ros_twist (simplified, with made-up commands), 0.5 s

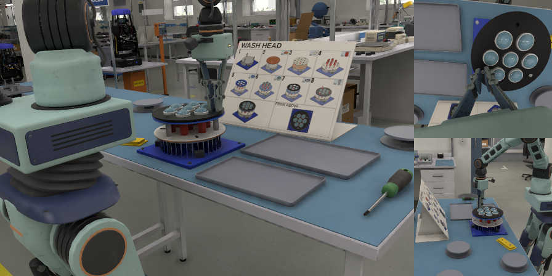R 435 2 134, 0 0 -100, -35 94 0, 9. Base. Camera -334 -738 371, 67 68 -30, 70 -71 -6

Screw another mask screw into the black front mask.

twist: {linear: {x: 0.001, y: 0.000, z: 0.000}, angular: {x: 0.00, y: -0.01, z: -1.02}}
gripper: {position: 0.000}
cmd_vel: {linear: {x: 0.000, y: 0.000}, angular: {z: 0.000}}
